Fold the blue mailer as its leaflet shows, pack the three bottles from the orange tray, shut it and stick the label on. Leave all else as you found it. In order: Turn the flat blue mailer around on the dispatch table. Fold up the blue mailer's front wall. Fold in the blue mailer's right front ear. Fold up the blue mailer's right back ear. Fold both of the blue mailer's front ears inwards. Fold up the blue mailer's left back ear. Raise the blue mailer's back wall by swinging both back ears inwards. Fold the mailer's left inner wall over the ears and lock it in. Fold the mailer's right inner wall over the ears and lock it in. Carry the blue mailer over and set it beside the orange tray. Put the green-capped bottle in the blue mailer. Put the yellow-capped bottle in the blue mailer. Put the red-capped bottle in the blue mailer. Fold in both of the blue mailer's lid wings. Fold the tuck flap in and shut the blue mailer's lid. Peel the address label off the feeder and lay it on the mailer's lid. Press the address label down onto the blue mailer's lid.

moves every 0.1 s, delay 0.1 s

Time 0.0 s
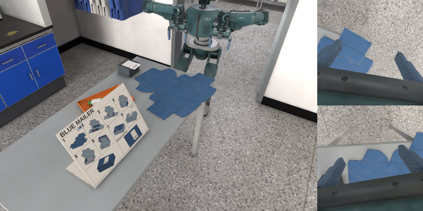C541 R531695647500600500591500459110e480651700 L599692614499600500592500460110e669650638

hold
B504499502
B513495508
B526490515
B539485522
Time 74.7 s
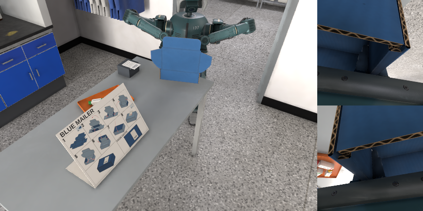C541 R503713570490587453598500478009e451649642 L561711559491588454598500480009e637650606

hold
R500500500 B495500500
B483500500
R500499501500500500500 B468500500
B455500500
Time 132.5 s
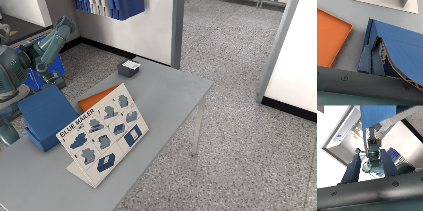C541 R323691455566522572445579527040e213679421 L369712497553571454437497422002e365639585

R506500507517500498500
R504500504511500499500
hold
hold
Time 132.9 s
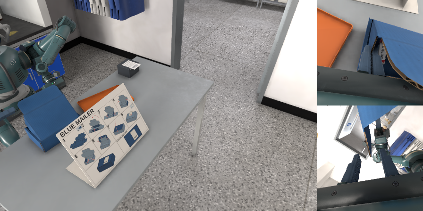C541 R326691458566500575447571547040e215683420 L369712497553571454437497422002e365639585

hold
R507500507500499500500
R514500514500498500460
R517500516e520495497
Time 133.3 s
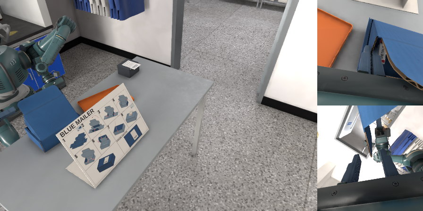C541 R327691459566499575447571547040e217683420 L369712497553571454437497422002e365639585

R516500514500498500500
R510500509
hold
hold
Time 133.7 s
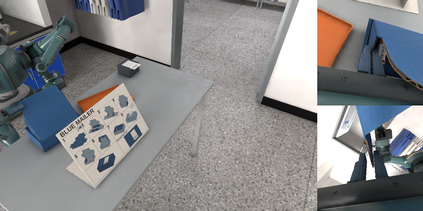C541 R334691465563500577445571545011e225682419 L369712497553571454437497422002e365639585

hold
hold
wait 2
L500499501499500500520
L500498502
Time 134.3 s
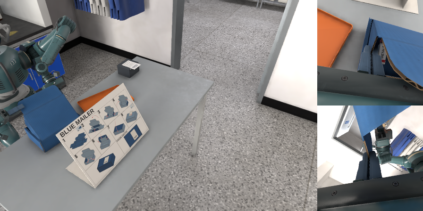C541 R334691465564499577446571545002e225682419 L369712497553571454437497422002e365639585

L498496504
L495492507
L492483516
L493477526
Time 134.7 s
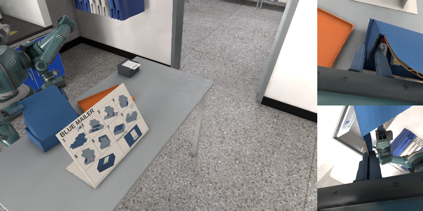C541 R334691465564499577446571546002e224682419 L368710499553571453437496422022e364639588

L506484535e504516549
L522494537501501501500e513538555
L531500527502501504500e510537545
L531502511503501508500
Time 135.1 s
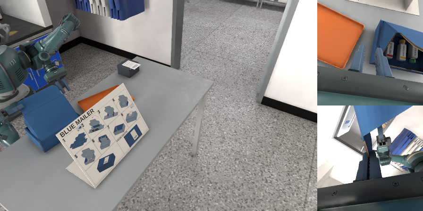C541 R334691465564499577446571546002e224682419 L371703513553571453437496423022e366646608

L529502493505502512500
L528503481506503515540
L527502476506503516540
L526502475506503517540
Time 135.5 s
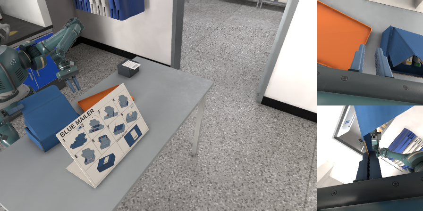C541 R334691465564499577446571546002e224682419 L384704512538582457435490424022e369652610

L522505471506503517540
L518507466506503516540
L514509460506503516540
L510511457506503516500
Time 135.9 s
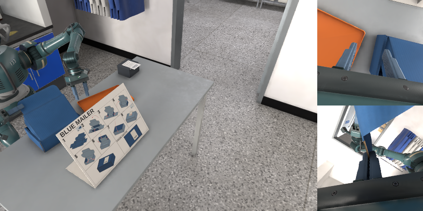C541 R334691465564499577446571546002e224682419 L393706501516592464436482426054e373653592

L508511460505502514500
L507509463504502513500
L503511465504501511500
L495517465503501509500
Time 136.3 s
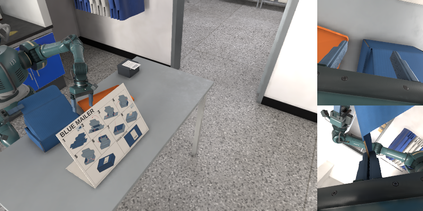C541 R334691465564499577446571546002e225682419 L397711481489596473438472427089e374661565

L486523466501501505500
L479528468500500502500
L474530468500499500500
L473531469
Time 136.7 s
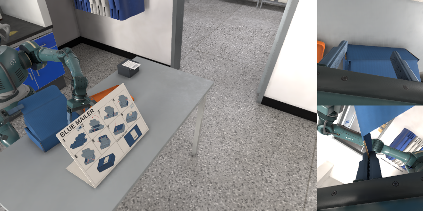C541 R334691465564499577446571546002e224682419 L390720466480595476439469427089e368671546

L478525476
L489513488
hold
hold
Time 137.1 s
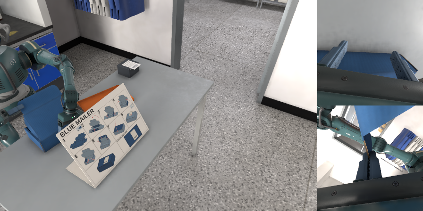C541 R334691465564499577446571546002e224682419 L381731456480595477440469427089e364676538

hold
hold
L495501504
R499501501498500500500 L489502508
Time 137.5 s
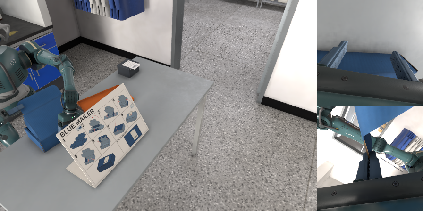C541 R334691465564499577446571546002e224682419 L381731456480595476440469427089e364676538

R498503502494500495500 L487502509e508488516
R496506503490500489500 L488502508
R495508504488500486500 L493502505
R495508504487500486500
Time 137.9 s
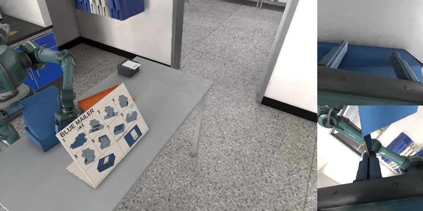C541 R332693466564499577454580539002e223683419 L376732460480595476439469427089e368672545

R496508503488500486500
R496508502488500485500
R497508502487500485500
R498508502488500485500
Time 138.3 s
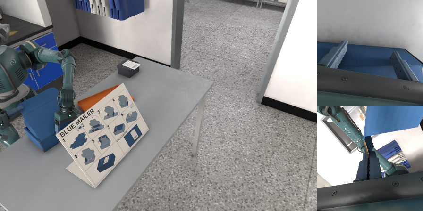C541 R330696467563500577473594523002e222686419 L376732460480595476439469427089e368671545

R498509502488500485500
R498509501488501485500
R498508501488501485500
R499508500488501485500
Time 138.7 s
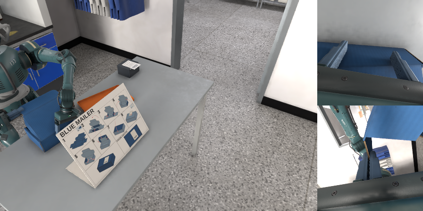C541 R329699468563500578491599507002e221689419 L376732460480595476439469427089e368672545

R499509500488501485500
R500509500489501485500
R500509500489501485500e499503500
R500509500488501485500e499502500
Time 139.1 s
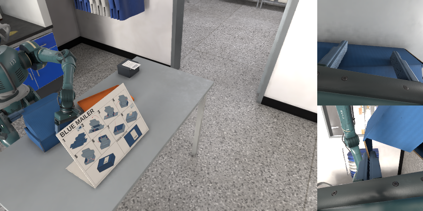C541 R329704469563500578516598487002e221693419 L376732460480595476439469427089e368672545

R500508500489501485500e501508501
R501508499489501485500e500509501
R502509498489501485500
R502509498489501485500
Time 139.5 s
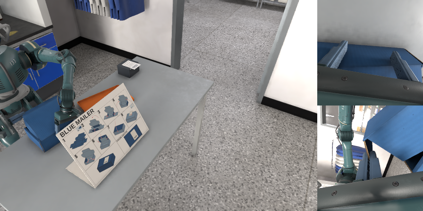C541 R329707469563500578534590472002e221695419 L376732460480595476439469427089e368672545

R502508499489501485500
R502508499489501485500
R503507498489501485500
R503506498489501484500
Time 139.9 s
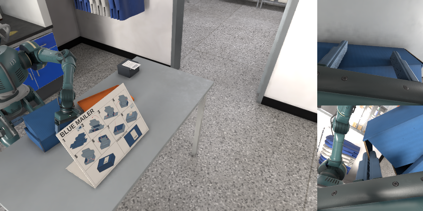C541 R329711468563501578554572456002e221698420 L376732460480595476439469427089e368672545

R504506498489501484500
R504506498490501485500
R503506498490500485500
R503505498490500486500
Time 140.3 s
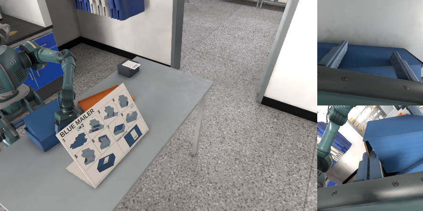C541 R331714467563501578567550445002e222701420 L376732460480595476439469427089e368672545

R502503499494501491500e501501500
R501501499498501496500
hold
hold
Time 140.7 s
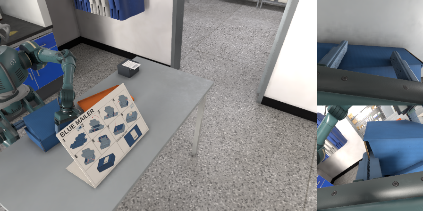C541 R331715466563501578571538441002e223702420 L376732460480595476439469427089e368672545

R498498502500500499528
R494496505
R489494508
R487495510
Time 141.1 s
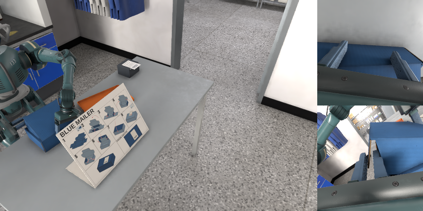C541 R330714468563501578572537441018e222702420 L376732460480595476440469426089e368672545

R485496512
R483497510499500500500
R479498493493500500500
R477498476486500500500
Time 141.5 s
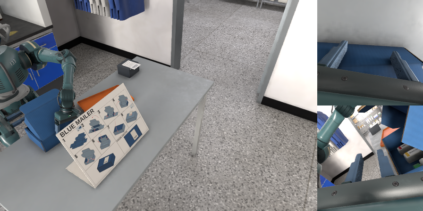C541 R324712472563501577572537441030e216700421 L376732460480595476440469426089e368672545

R484489473483500501500
R494479479483499501526
R503471486483499501500 L500500500
R509465489483500501500
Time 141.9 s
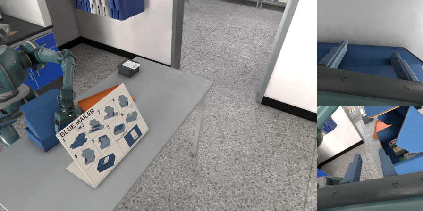C541 R317706461563522575572521433040e208693423 L376732460480595477440469426089e368672545

R511463491483500501500
R511462491483500500500
R511463491483500500500e521478496
R513464493483500501500e525476496
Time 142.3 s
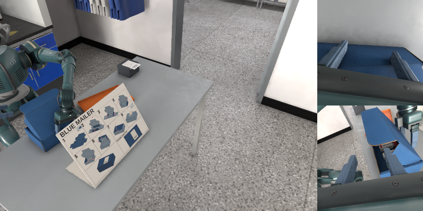C541 R322689457562541566571504430056e214686420 L376732460480595476440469426089e368672545

R518474502483500501500e528478497
R523486513483500500500e531478499
R528494521483500500500e534478501
R531498526483500501500e538474504
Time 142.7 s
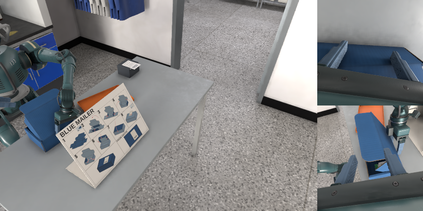C541 R331679459561558553572487432056e226676419 L376732460480595477440469426089e368672545

R531500527484500501500
R531501528483500500500
R530504530484500500500
R527507531487500500500
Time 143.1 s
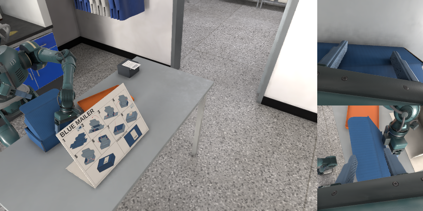C541 R344680471560571537572471437056e243664422 L376732460480595476440469426089e368672545

R517505519493500500500
hold
R499500499500500500500
hold
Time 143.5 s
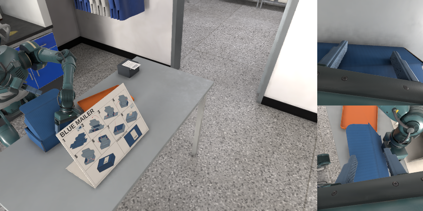C541 R351681478560574531573466440056e254659426 L376732460480595476440469427089e368672545

hold
hold
R500509499500499500500
R500517499500498500500
R499520500
